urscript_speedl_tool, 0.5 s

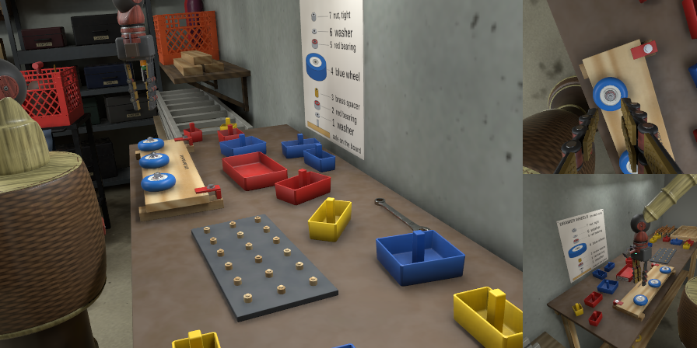R -346 211 1353, 0 100 0, 100 0 -3, 31. Base. Camera 387, -2 31 95, 100 7 0

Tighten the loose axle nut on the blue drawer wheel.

speedl(in_tool([0.001, -0.001, -0.034, 0.00, 0.00, 0.00]), a=5)
rq_move(138)
set_base([0.000, 0.000, 0.000])
